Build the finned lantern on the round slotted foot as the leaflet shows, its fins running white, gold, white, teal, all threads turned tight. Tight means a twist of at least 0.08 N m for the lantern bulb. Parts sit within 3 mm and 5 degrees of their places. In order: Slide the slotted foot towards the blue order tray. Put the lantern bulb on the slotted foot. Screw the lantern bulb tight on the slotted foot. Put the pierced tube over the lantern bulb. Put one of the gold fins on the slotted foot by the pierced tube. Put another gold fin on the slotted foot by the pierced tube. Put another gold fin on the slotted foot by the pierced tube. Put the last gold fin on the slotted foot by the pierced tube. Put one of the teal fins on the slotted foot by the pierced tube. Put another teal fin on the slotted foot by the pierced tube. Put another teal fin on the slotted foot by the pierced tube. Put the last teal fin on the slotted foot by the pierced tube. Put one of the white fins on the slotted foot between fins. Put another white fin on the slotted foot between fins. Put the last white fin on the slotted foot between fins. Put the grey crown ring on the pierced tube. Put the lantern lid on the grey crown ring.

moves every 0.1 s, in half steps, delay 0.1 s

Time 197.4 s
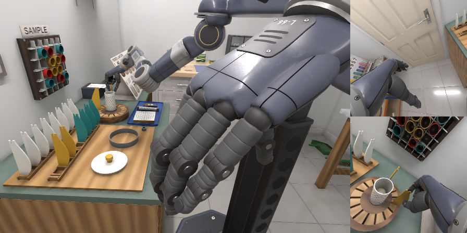C527 R416589507492599491400492499006t515532625i516563626m506544573r490540565l478539557e473555446 L513532288500600500593500536096t515512623i521394624m504394625r487393622l472396602e595526268

R500484512l501500502
R500464532
R499444534502492501500
R499428518504482500500
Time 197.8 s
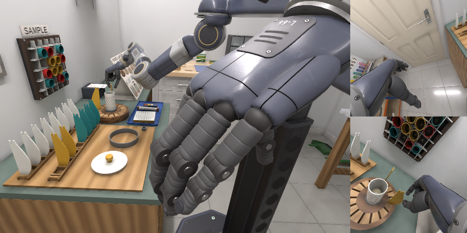C527 R415582512492599492400492497006t515532625i516563626m506544574r490540566l479539559e471550452 L513532288500600500593500536096t515512623i521394624m504394625r487393622l472396602e595526268

R500438484505474499500e482468510
R502464445505468499500
R503488416507466500500
R504502403507466500500
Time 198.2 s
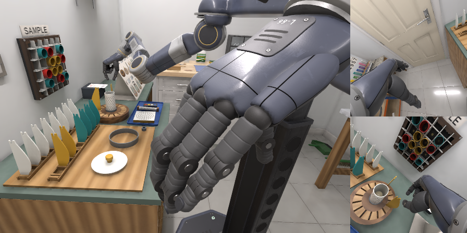C527 R415573502494600495404493474006t515532625i516563626m506544574r490540566l479539559e469548449 L513532288500600500593500536096t515512623i521394624m504394625r487393622l472396602e594526268

R505508396506466501500
R507510397506466501500
R507512397506464501500e515526442
R505512396506464501500
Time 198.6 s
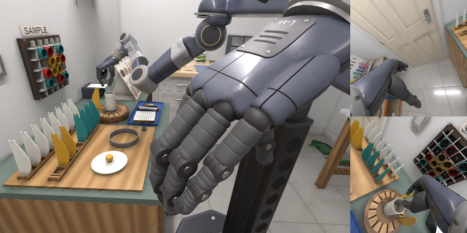C527 R416575482494600499412494452006t515532625i516563626m506544574r490540566l479539559e472554439 L513532288500600500593500536096t515512623i521394624m504394625r487393622l472396602e594526268

R505512396506466501500
R504512398505466503500
R504510398503466502500
R506510399505466503500e527516453
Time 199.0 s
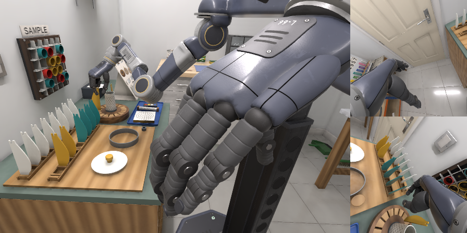C527 R416578456492600503431496428006t515532625i516563626m506544574r490540566l479539559e479561424 L513532288500600500593500536096t515512623i521394624m504394625r487393622l472396602e594526268

R507512397504466505500
R507512397504466505500
R506512399504464505500
R504512398504464505500
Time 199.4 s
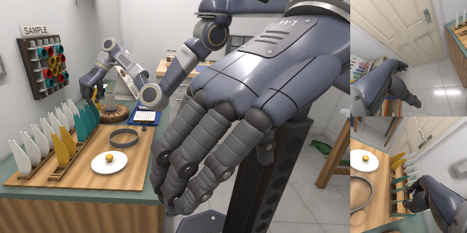C527 R417581433487599504453498412006t515532625i516563626m506544574r490540566l479539559e486565416 L513532288500600500593500536096t515512623i521394624m504394625r487393622l472396602e595526268

R504512398503466506500e524506467
R506512399501466505500
R506512399501466505500
R503512400503466506500
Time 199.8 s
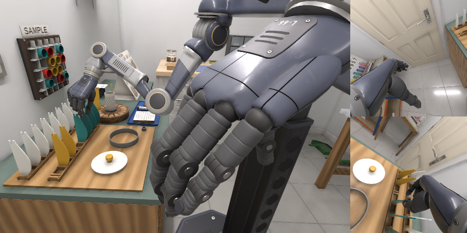C527 R417584409482598503478499402006t515532625i516563626m506544574r490540566l479539559e491567409 L513532288500600500593500536096t515512623i521394624m504394625r487393622l472396602e595526268

R497516410503468506500
R487524423501472505500
R480528447500480504500
R475528479
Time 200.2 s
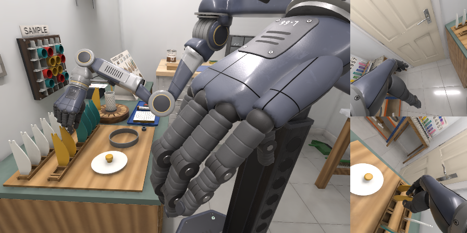C527 R415588393478598501498501400006t515532625i516563626m506544574r490540566l479539559e492566407 L513532288500600500593500536096t515512623i521394624m504394625r487393622l472396602e595526268

R479520500
R491508504
R498500503
hold
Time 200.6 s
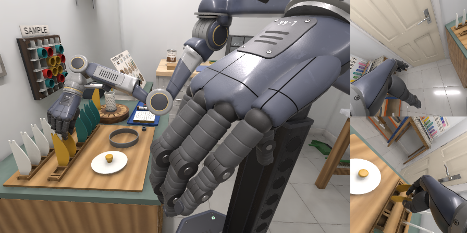C527 R411592391478597500499500400006t515532625i516563626m506544574r490540566l479539559e490565407 L513532288500600500593500536096t515512623i521394624m504394625r487393622l472396602e595526268

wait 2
Rt500505500i500494500
hold
Rt500505500i501493500
Rt500505500i501493500
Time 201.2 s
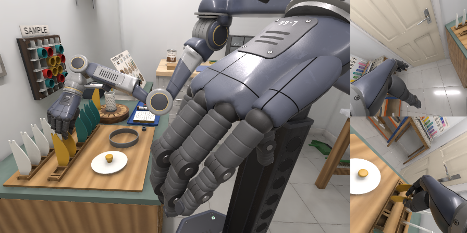C527 R411591391478597500499500400000t515535625i516558626m506544574r490540566l479539559e490565407 L513532288500600500593500536096t515512623i521394624m504394625r487393622l472396602e595526268

Rt500500499i501494500
Rt500505498i500496498m500500499
Rt501509497i501493497m500500497r500500497l500500498
Rt500507498i500498498
